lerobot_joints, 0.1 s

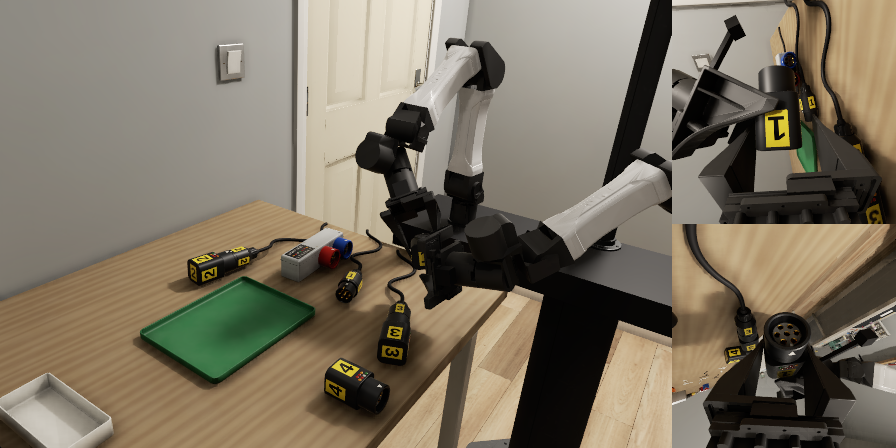R joints -9 0 124 32 47 -23, 376 -246 924, 39 62 -68, -50 76 41, 54. L joints 43 59 67 -11 41 69, 400 -235 921, -8 -96 -27, 5 27 -96, 75. Camera 1228 149 1385, -74 -53 -41, -59 80 4
{"right_j1.pos": -8.9, "right_j2.pos": 0.3, "right_j3.pos": 124.5, "right_j4.pos": 31.8, "right_j5.pos": 47.4, "right_j6.pos": -23.4, "right_grip.pos": 72, "left_j1.pos": 43.4, "left_j2.pos": 59.2, "left_j3.pos": 66.8, "left_j4.pos": -11.5, "left_j5.pos": 41.1, "left_j6.pos": 69.2, "left_grip.pos": 99}

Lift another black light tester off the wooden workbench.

{"right_j1.pos": -8.9, "right_j2.pos": 0.3, "right_j3.pos": 124.5, "right_j4.pos": 31.8, "right_j5.pos": 47.4, "right_j6.pos": -23.4, "right_grip.pos": 59, "left_j1.pos": 43.4, "left_j2.pos": 59.1, "left_j3.pos": 67.0, "left_j4.pos": -11.8, "left_j5.pos": 41.2, "left_j6.pos": 69.3, "left_grip.pos": 94}
